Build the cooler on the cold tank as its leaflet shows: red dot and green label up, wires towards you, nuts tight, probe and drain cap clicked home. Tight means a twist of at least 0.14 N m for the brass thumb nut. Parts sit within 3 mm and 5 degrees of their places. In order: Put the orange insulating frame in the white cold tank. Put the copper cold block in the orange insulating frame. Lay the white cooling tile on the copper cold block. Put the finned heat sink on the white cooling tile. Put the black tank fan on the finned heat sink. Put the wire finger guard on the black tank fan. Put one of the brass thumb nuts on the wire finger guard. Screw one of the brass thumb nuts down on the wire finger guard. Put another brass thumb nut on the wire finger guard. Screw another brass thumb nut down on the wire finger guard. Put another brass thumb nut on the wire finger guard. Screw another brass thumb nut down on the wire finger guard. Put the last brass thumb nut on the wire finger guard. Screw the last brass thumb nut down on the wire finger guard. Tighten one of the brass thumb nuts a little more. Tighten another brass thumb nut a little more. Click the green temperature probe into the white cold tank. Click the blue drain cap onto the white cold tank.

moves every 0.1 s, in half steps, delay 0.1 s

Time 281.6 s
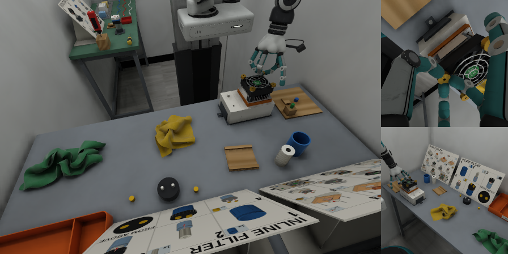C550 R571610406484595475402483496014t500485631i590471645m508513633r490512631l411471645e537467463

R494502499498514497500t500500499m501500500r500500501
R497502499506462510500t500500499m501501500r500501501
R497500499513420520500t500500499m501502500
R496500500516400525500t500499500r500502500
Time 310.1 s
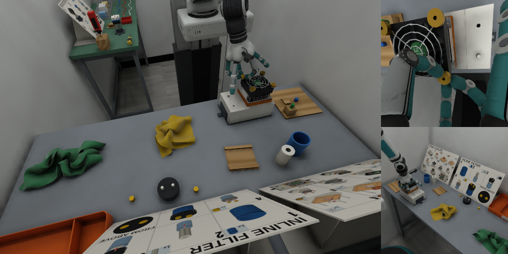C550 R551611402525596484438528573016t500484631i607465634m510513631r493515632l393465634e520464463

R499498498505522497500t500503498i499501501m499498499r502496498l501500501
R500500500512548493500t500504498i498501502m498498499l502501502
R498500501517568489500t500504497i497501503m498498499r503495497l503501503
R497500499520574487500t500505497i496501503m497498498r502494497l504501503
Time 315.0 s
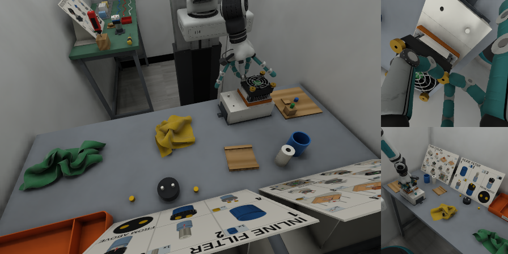C550 R551611402525596484516512598013t500485630i604466637m512507630r499515632l393466635e520464463

Rt500506497m495498498l501500501
Rt500504497m496499498r501494496l502500501
Rt500501499m499500499r500497499l501500500
R500500500498496501500t500499500m500501500r499500500l499500500
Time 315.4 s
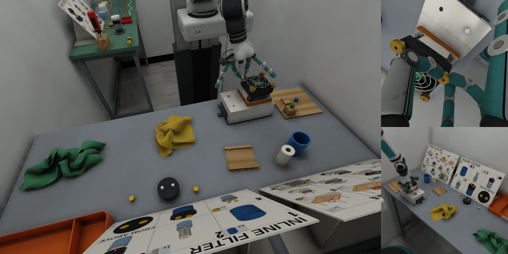C550 R551611402525596484516512598014t500485630i604466637m513507630r500516632l395466636e520464463

R500498500492468505500m500501500
R500498500485440510500t500499500m500501500r498500500
R500500500480424513500t500499500m500502500r498501500
R500500500480424513500t500500501i509497492m495503501r494492499l494498495
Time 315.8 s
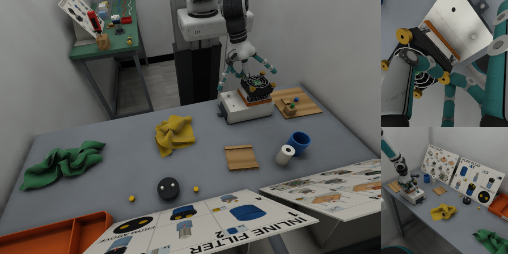C550 R551611402525596484479521595017t500484630i604466637m513508630r499517632l393466635e520464463

R498500501488452507500t500508496i506498494m491497496r500486493l498499498
Rt500515489i502500498m488490490r505482487l503501502
Rt500516487i496501503m489488488r509482485l506502505
R500500500502508499500t500516487i496502503m490488488l506502505
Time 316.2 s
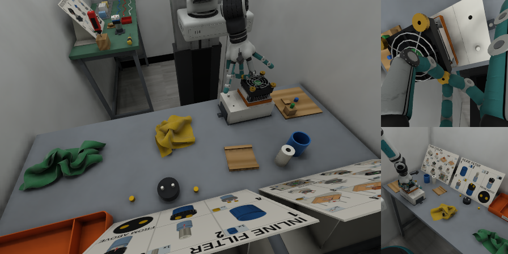C550 R551611402525596484458525587012t500485630i604466637m510509630r497514631l394466635e520464463

R500500500508534495500i497501502l506502504
R500500500517564489500r506483487l506502504
R497500499520580487500i501500499m489488487r504483488l507502504
R497500499520578487500r502483489l507502504
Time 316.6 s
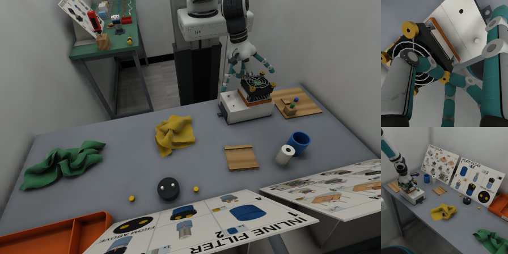C550 R551610402525596484495518598013t500486629i597469642m513507630r503514630l401468640e520464463

R497500502514550491500i503499498l507502504
R498500501r499483490l507502504
R498500501502506499500
hold
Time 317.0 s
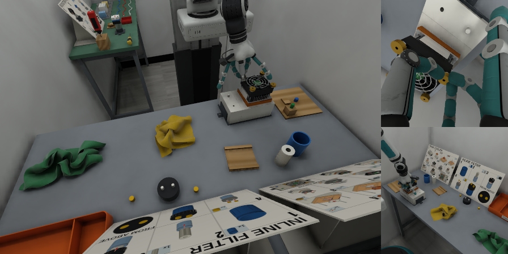C550 R551611402525595484517512598012t500486629i598469642m512505630r504514629l409470644e520464463

Rr498483491
Rt500511491i501499499m491493491r501488493
Rt500504497i501500500m496498497r500495498
Rt500499500m500501500r499500500l499500500
Ri501500500m500501500r499500500
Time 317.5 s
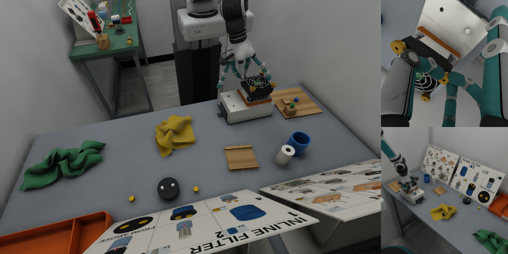C550 R551611402525595484517512598013t500486629i597468642m513504630r505515630l410471645e520464463

Rt500499500m500502500r499500500
R500500500t500499500r499500500
Rt500497500m501503500r497502500
Rt500496500m501504500
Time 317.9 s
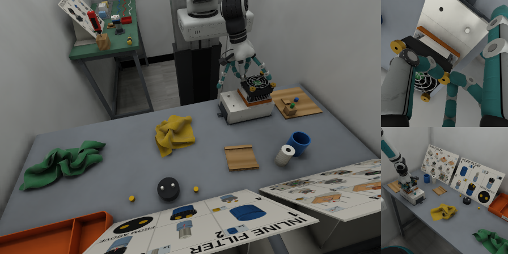C550 R551611402525595484517512598016t500484629i597469642m515506630r504516630l409471645e520464463

Rm501504500r496502500
Rt500499500m501503500
R498494501500496500500t500502500
R498474501496478505500i503499498m500501500r499500500l498499498
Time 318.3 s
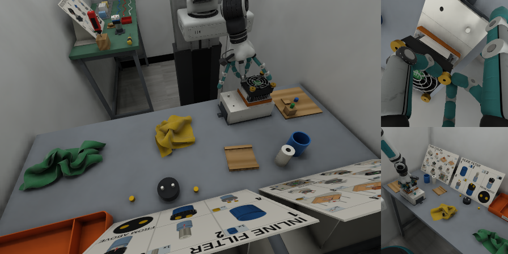C550 R551611402525596484517512598021t500481630i597469642m516510629r500518630l409471645e520464463

R500456500490458511500t500500502i506498496m498503502r493500502l490497494
R510458494488432519500l489496493
R523472488490412525500t500498502i511496492m497503502r493499502l487496492
R527486483491404527500m498503501r495499501l489496492
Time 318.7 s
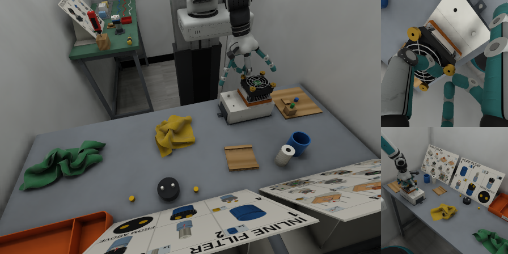C550 R553603401520597487478518596021t500482631i602467639m514513631r494518631l400468640e520463469

R524492482492402524500i505498496r496499501l491497492
R522494486494402520500t500499501i504499497m499502501r497499501l494498494
R522494486497402518500i504499497
R520496487499402517500i504499496l498499498
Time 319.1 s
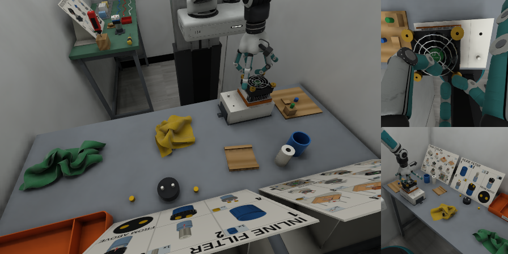C550 R558602397510599493417513555023t500481632i608465634m512516632r490516632l392465634e524465464

R520496487501400516500i504499496r499500500l495498495
R520496487504400514500i503499497
R520498487507400515500
R520498487509400514500l497500498
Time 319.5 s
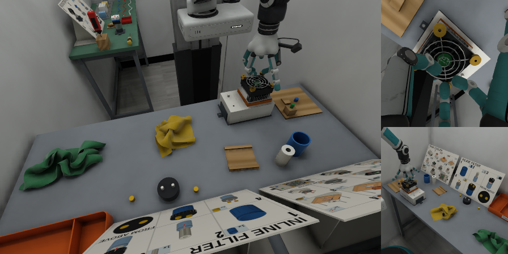C550 R563601394501600499401501485024t500480633i612464630m512516633r489516633l392464633e529467458

R520498487509400511500
R520498487513402509500l496499496
R520500487516402507500
R520500487518402505500
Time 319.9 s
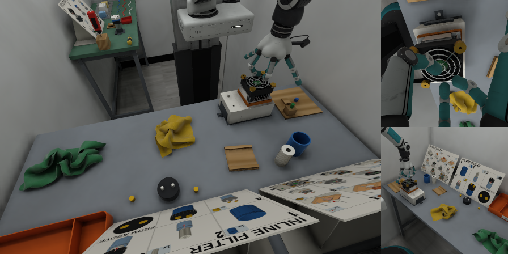C550 R568601391491599505437498422024t500480633i612464629m512516633r488516633l389464631e534471452

R521502489519400504500
R523504488524400504500
R524506485525402503500
R524512485527404502500
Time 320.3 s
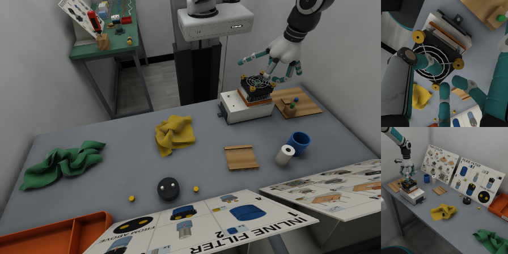C550 R572602389482598511506512401024t500480633i612464629m512516633r488516633l387463629e541476445

R519520488526410500500
R507534496518442498500
R495542503506478499500
R492528505502496499500
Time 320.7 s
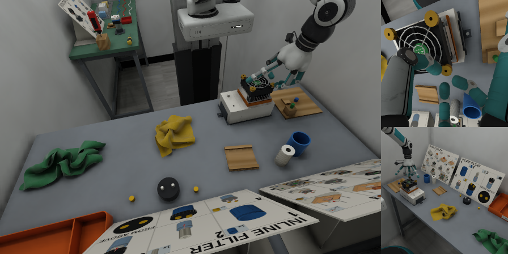C550 R576608386475596515554527420024t500480633i612464629m512516633r488516633l387463629e546482440

hold
R498498501
hold
Rt500502500m499499500r501499500
Rt500505500m497496500r503496500
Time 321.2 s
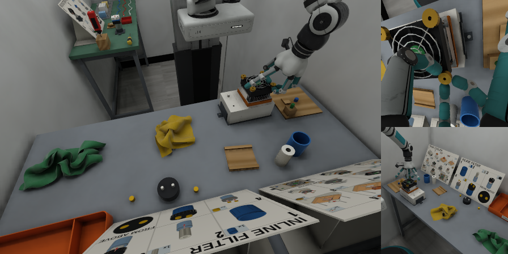C550 R575611387475596515554527421023t500481633i612464629m512516633r488516633l387463629e547482439

R498498501498502501500t500505500
Rt500501500m497496500r503496500
Rt500502498m499499498r500499499l501500501
Rt500505496i497501503m498497496r501498497l504501504
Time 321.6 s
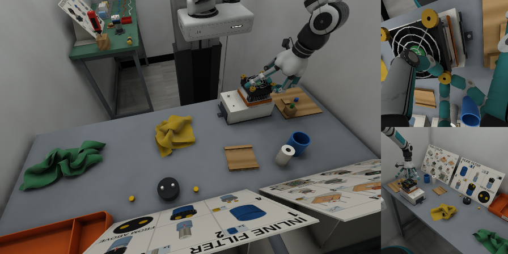C550 R575610387475596515554527420017t500483633i612464629m510513633r491513633l387463629e547482439

Rt500508494i494502505m497496495r502497496l506502505
R497498502497506499500m497495496l506502505
R498498501489540505500i494502505r503496498l506502505
R498498501479578511500t500506496i494502505m497495497l506502505
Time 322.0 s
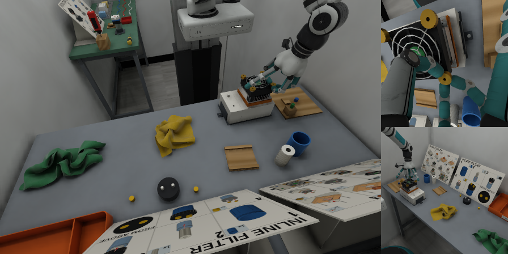C550 R575611387475596515544525413016t500484632i606466635m510513632r491513632l394465635e547482439

R498498501476596515500i494502505l506502505
R498496501475600516500i494502504m496496497r502496497l506502504
R497498499474602514500i493502504m495497497l506502504
R497498499474600514500
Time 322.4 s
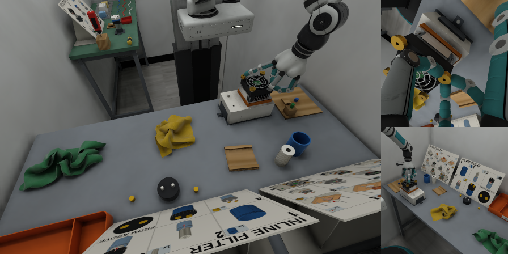C550 R575611387475596515472508404015t500485632i599468640m510511631r492513632l401468640e547482439

R497496499474600514500t500506496i494502503r501494496l505502503
R497496499474600514500i494502503
R497496499472600515500i494502503l503501502
R497498499473602517500l503501501
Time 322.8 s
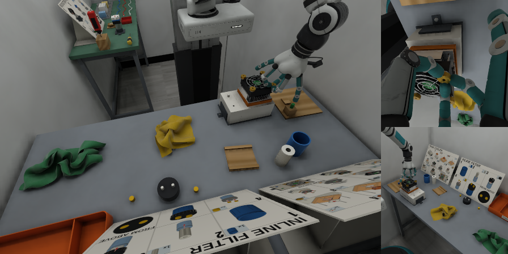C550 R575611387475596515416486448014t500485632i592470644m511511632r492513632l405470643e547482439

R497498499475602516500
R497498499474600514500
R496498500474600514500t500506497i499500501m494498497l503501501
R496498505474600514500
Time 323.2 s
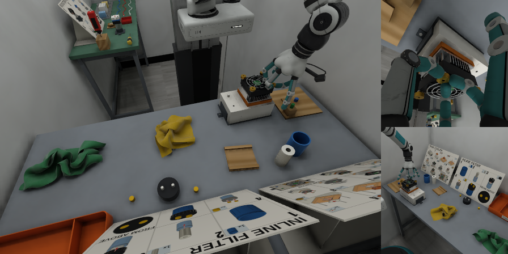C550 R575611386475596515406473522014t500485631i590471645m509511631r493515632l409471644e546482439

R498498504478586514500t500503498m498499499r500495497l501500501
R498500504488548507500t500501499i500500499m499500500r499498500l499500500
R497500502500498500500t500500499m500501500r499500500l498499499
R498500504514446491500t500499500i501500499m500502500r498500501
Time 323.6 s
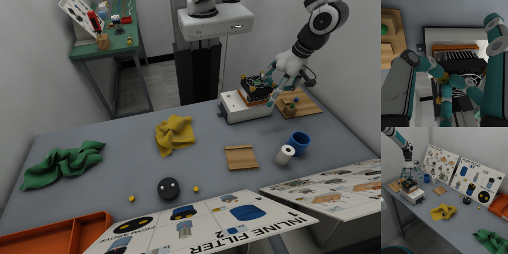C550 R575610387475596515422471555015t500484631i589471645m510510631r494516632l409471644e546482439

R498500504523410488500t500499500r498500500
R497500502526398486500t500499500m500502500r498501500
R497500502527398483500t500498499m501503500r498502500
R497498502527398483500
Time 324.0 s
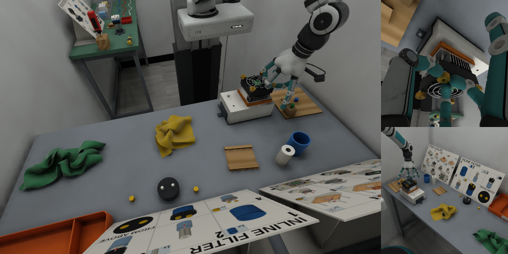C550 R575611387475596515404477487019t500482631i590471644m510513631r491517632l408470644e547482439

R497498502525404484500t500499501i523492485m499500501r499497500l479493485
R498498501515440490500t500499501m498498501r501494500
R498498501505478497500
Rm500501500r500499500l494498495
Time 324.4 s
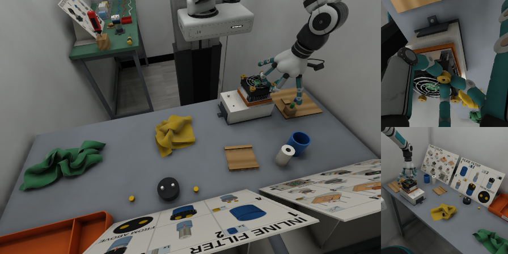C550 R575611387475596515419488443018t500481632i611464631m509513632r491513633l389464631e547482439

R498498501t500503499i501500500m499499499r501499498l499500500
Rt500505497i495502504m498497497r502497496l505502505
Rt500506496i494502505m497495496r503495495
Ri492502506l508503507
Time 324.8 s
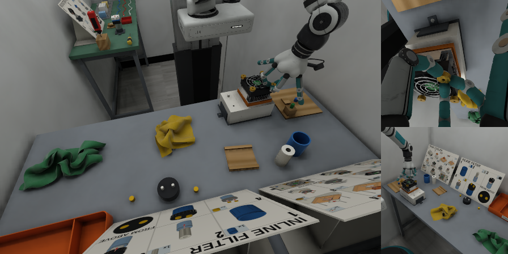C550 R575611387475596515419488443015t500483631i607465635m509512631r491513632l391465633e547482439

Rt500508495i497501503m495494495r505492494
R498496501498508501500t500511492i499501501m494492492r507490491l505502504
R498496501492534505500i500501500l504501503
R498496501482562509500t500511492i498501501m493491492r508490491l504501503
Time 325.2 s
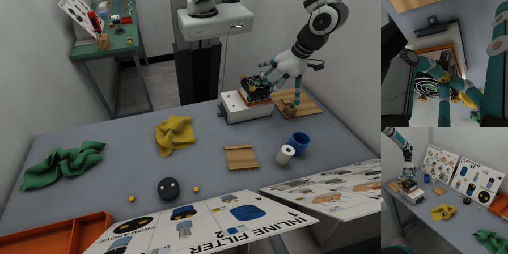C550 R575611387475596515413485452013t500485630i602467639m509511631r492512631l397467638e547482439

R498496501479578511500r507490492
R497496499479582511500t500513491i496501502m490491491r507488491
R499498498480582513500t500514489i495501503m487490488r506486490
R499498498478582514500t500516487i494502503m485489486r506485488
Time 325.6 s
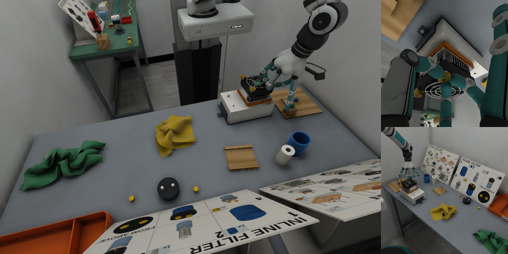C550 R575611387475596515404474510013t500486630i597469641m511510632r495513631l400468640e547482439

R496498498477582512500t500515488i495502503m485488485
R496496498479576511500i496501502m484488484r506484487
R496498500488550507500t500514489i496501502r506482486
Rm485492486
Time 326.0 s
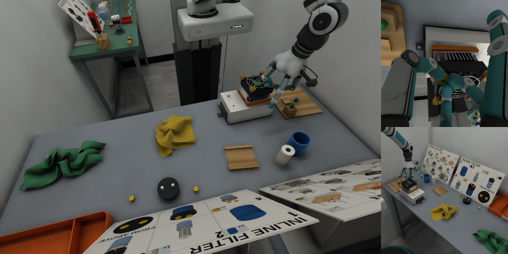C550 R575611386475596515424471558011t500487629i592470644m510507631r495515632l400468640e546482439

hold
hold
Rt500507495m493495494r504490493
R500498504502492499500t500500499i501500500m500499500r500499500
R500498504510456494500t500499500m500501500r499500500
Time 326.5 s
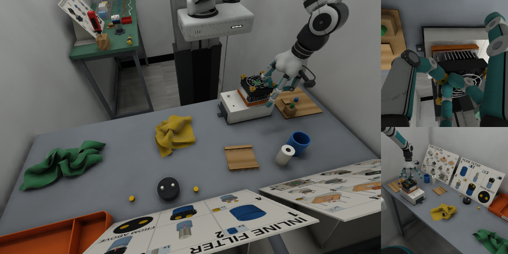C550 R575611387475596516423471557013t500486629i591471645m511508632r496515632l400468640e547482439

R498498504520420487500t500499500r499500500
R498498504525402484500t500499500m499501499r499500500
R498498504527396483500t500497503i505498497m498502500r498499500l497499498
R498500504520422487500t500505498i519494487m493496496r502491495l489496491
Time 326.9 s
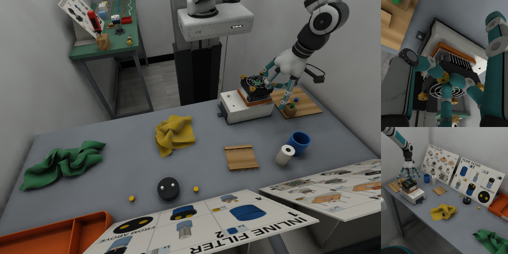C550 R575610387475596515403476493017t500484630i592470644m511510632r493516633l399467640e547482439

R497500502508464495500t500513491i513495491m490490490r506486489l492497493
Rt500518485i502499498m488485485r510484485l498499498
Ri496501503m490485486r510486487l504501503
R497498502495520503500i494502504l506502505
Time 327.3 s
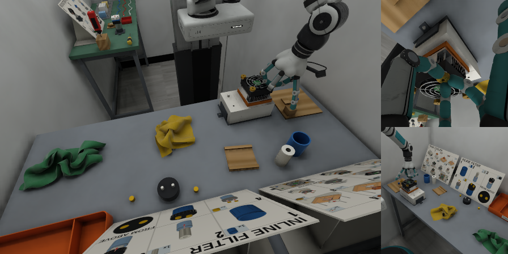C550 R575611387475596515405479477012t500485630i602467638m508510631r493513631l394465635e547482439

R497498502488550507500i494502504l506502505
R497498502482568509500l506502504
R498498501480574510500t500513489i494502504m491488489r506488491l503501502
R498498501479576511500t500512490i495502503m490489490r504488492l502501501
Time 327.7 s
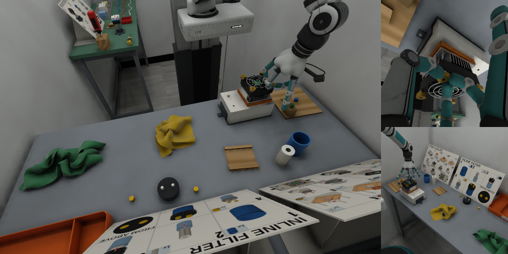C550 R575610387475596515406472522013t500485630i596469642m512508632r497514631l401468641e546482439

R497500499480576513500t500514488m487489487r502486491l503501502
R496500500486558509500t500516486m486488485r503484489
Rr503483488l503501502
R499498503497506499500i499500500
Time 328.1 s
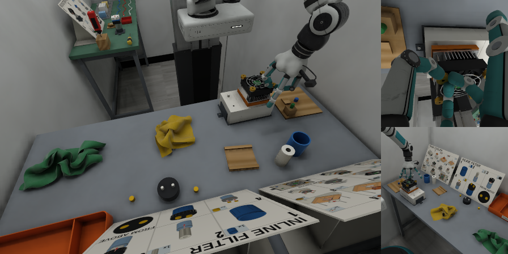C550 R575611387475596516424471558011t500487629i592470644m511506631r498515631l404469642e547482439

hold
Rt500515487i499500500m488489487r504484489
Rt500507494m493495494r502492495
Rt500499500i501500500m499500500r500499500
R499498503505478497500m500501500r499500500
R499498503514446491500t500499500m500501500r499501500
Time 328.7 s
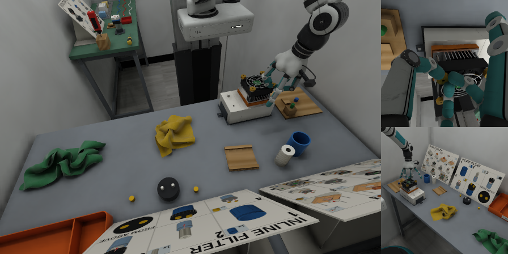C550 R575610387475596515424471558013t500486630i592470644m512506632r499516631l405469643e547482439

R498500504519426488500t500499500m500501500r498501500
R498500504520420487500t500498502i505498497m498502500r497499500l496499497
R497500502515440490500t500505498i518494487m491497495r498490496l485495489
R497498502507472496500t500513491i512496492m487491489r503485491l491497493
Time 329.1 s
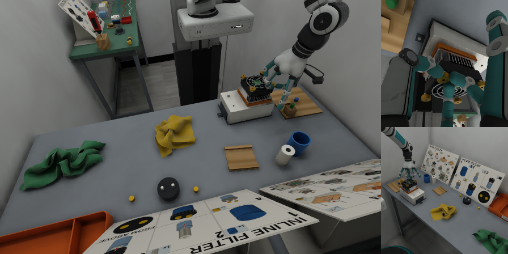C550 R575611387475596515404473508016t500483631i595469643m512509633r496516631l403468641e547482439

Rt500518485i502499499m486486484r508483486l499500499
R498498504500502500500t500517486i494502504m488486485r509484487l503501503
R498498504495522503500l501501501
R498498504485554507500i494502504l499500500
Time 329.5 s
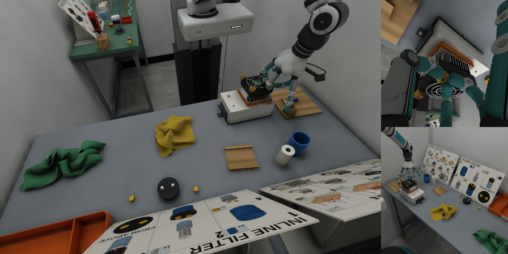C550 R575611387475596515403474503012t500485630i600467639m510508632r495514631l399467639e547482439

R497500502480574510500i493502504l501500501
R498500501479580511500
R497500502484562508500
R498498504490530504500i496501502m486489485
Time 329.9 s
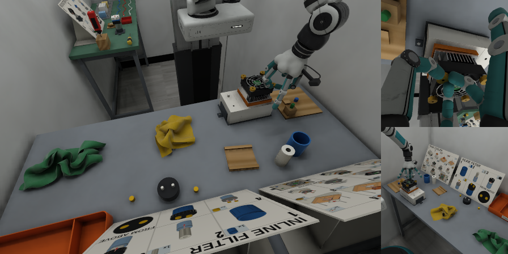C550 R575611387475596515420471552012t500487629i593470643m512505632r498515631l400467640e547482439

hold
R499498503500502500500
hold
Rt500514488i499501500m486490486r505484487l501500500
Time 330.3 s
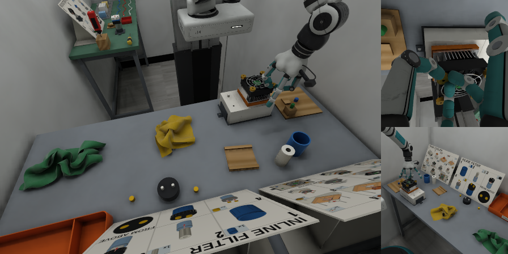C550 R575611387475596515425471559012t500487629i590470645m512504631r499515631l400467640e547482439

Rt500507495m493495494r502492495
R498498504499498498500t500499500i501500500m499500500r500499500l499500500
R498498504504478495500m500501500r499500500l499500500
R498498504514448491500t500499500m500501500r499501500
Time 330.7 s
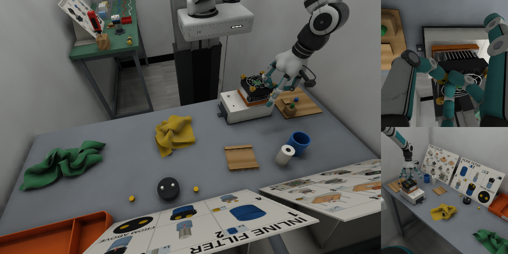C550 R575610387475596515423471557013t500486630i590471645m513504632r500516631l400467640e546482439

R497500502519426488500m500501500r498501500
R497500502520418487500t500498502i505498497m498502500r497500501l497499498
R498498504515438490500t500505498i519494487m489498496r497489497l489496491
Rt500512491i514495491m486492489r502484491l492497493
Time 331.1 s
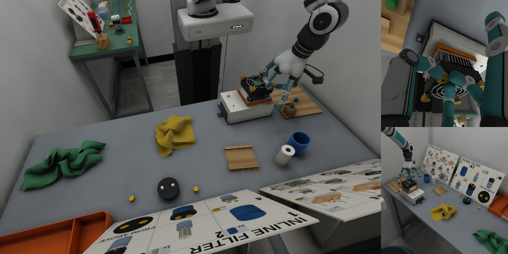C550 R575611387475596515404474508016t500484631i593470643m513507632r497516631l398467639e546482439

R497498502502494499500t500518485i503499498m485487484r506482486l498499498
R498500504i495502504r507483486l504502503
R498498504495522503500t500517487i494502504m487487485l506502505
R498498504486552509500t500516487i494502504r507483486l506502505
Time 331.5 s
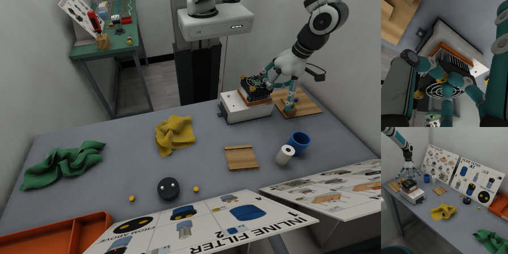C550 R575611386475596515403474503011t500486630i601467639m510506632r496515631l395466636e547482439

R498498504480574510500i496501502l506502504
R496498505479582511500i496501502m487488485l503501502
R498496508485562510500t500515488i496501502m487489486r505481486
R500496507492530505500i496501502m488491488r502483490l503501502
